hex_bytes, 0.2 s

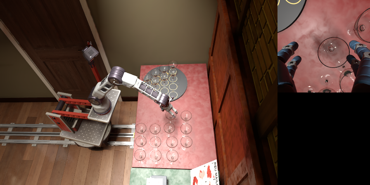R 21 1709 964, 16 97 19, 74 1 -68, 111, tips 19 -63 147, 18 64 147, -18 63 147, -18 -64 147. Base. Camera 1852, -11 82 56, 99 13 0

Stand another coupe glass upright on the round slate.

7A08DB7F881781F7AE1E6800800800800800800800800800800800800800800800
